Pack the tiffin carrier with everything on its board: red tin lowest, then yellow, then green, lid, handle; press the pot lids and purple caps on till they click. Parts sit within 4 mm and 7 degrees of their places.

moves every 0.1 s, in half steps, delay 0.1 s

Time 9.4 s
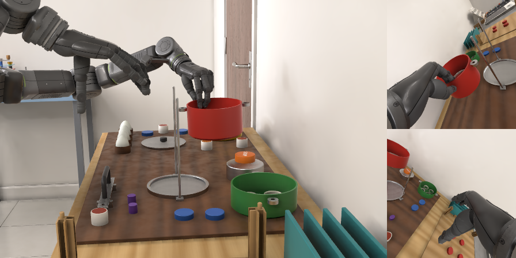C513 R467537468525597506594474521096t515488623i521606624m504606625r487607622l472604602e395529398 L506565595524592468445540573000t515459624i524448625m507445625r490457556l478458551e412556644

B510467516
B506479510
L496498507 B503490505
hold
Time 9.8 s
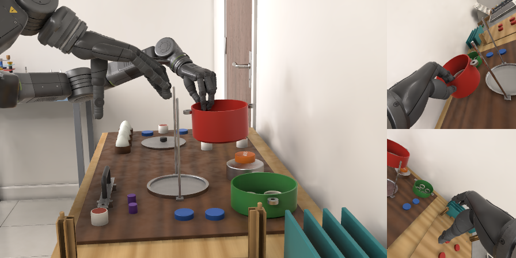C513 R474537461524597507593474525096t515488623i521606624m504606625r487607622l472604602e403528389 L508565589526592469442540571000t515459624i524448625m507445625r490457556l478458551e411556636

hold
hold
hold
hold
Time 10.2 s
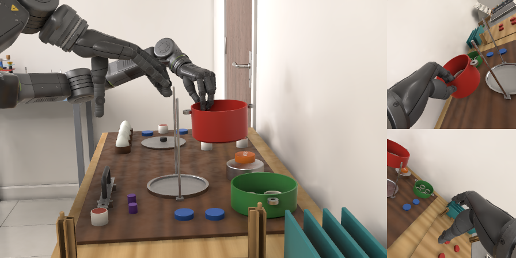C513 R473536462525597507593474525096t515488623i521606624m504606625r487607622l472604602e403529389 L507565591526592469442540571000t515459624i524448625m507445625r490457556l478458551e411556636

hold
hold
hold
L497488501498496499500
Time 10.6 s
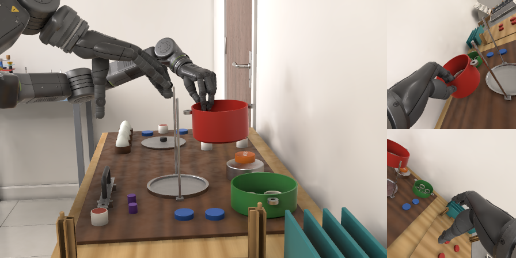C513 R473537462525597507593474525096t515488623i521606624m504606625r487607622l472604602e403529389 L507565590526592469442540571000t515459624i524448625m507445625r490457556l478458551e411556636

L496476498498490499500t512455470m498526481
L496454498498482499500
L496438498498472499500
L495424497498466499500
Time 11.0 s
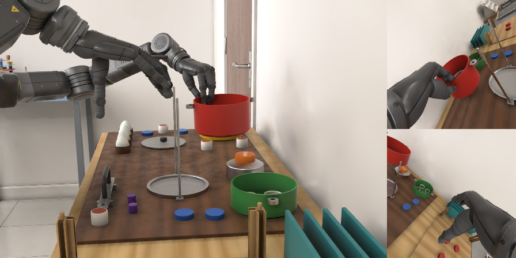C513 R473537462525597507593474525096t515488623i521606624m504606625r487607622l472604602e403529389 L507556590530591473432541561000t515459624i524448625m506446625r490457556l478458551e410552638

L490422493498464499500
L487424486498462499500
L482430479496460498500
L474438468496460498500
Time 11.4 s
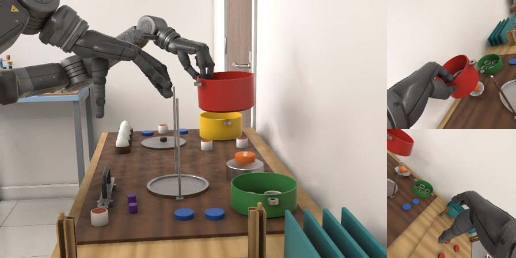C513 R473537462525597507593474525096t515488623i521606624m504606625r487607622l472604602e403529389 L505541587537591481418541540000t515459624i524448625m506446625r490457556l478458551e407544640

L469446461498460499500e499458497
L464456452497462501500e507460490
L459460445497462501500e513458484
L454466437498462499500
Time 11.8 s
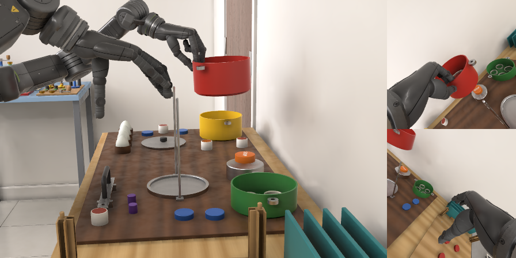C513 R473537462525597507593474525096t515488623i521606624m504606625r487607622l472604602e403529389 L499534579540591490411541519000t515459624i524447625m506446625r490457556l478458551e408536638

L450470435498460499500
L449474433496460498500
L450472435496460498500
L450472435498462499500
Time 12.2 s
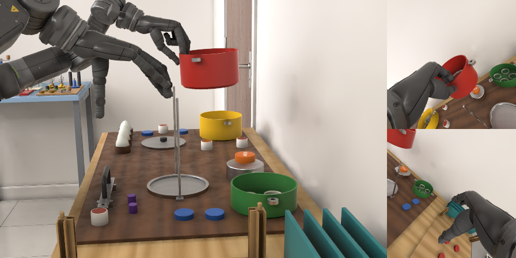C513 R473537462525597507593474525096t515488623i521606624m504606625r487607622l472604602e403529389 L489529566542591500409542492000t515459624i524447625m506446625r490457556l478458551e415527630

L449472435497462501500
L450474435497460501500e537434418
L454476437498460499500e521418412
L459480445500460500500e509416414
